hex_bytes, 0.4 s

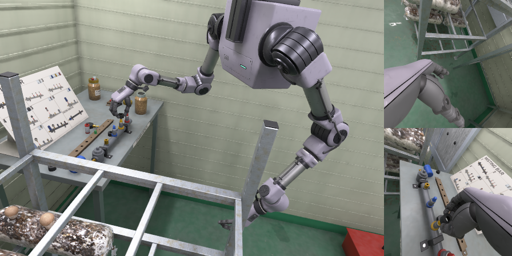R -276 550 1060, 0 100 0, -81 0 -59, 21, tips 15 29 124, 22 64 125, 5 65 125, -12 43 55, -28 40 51. L 256 788 742, -57 44 70, 34 -64 69, 96, tips 15 12 123, 26 -105 124, 5 -106 125, -16 -106 122, -40 -102 103. Base. Camera 1546, 6 48 88, 99 -13 0

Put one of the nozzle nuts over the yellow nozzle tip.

8027FB839800800800F07800800800800800800800800800800800800800800800800800800800800800000800800800800800800800800800800800800800800800800800800
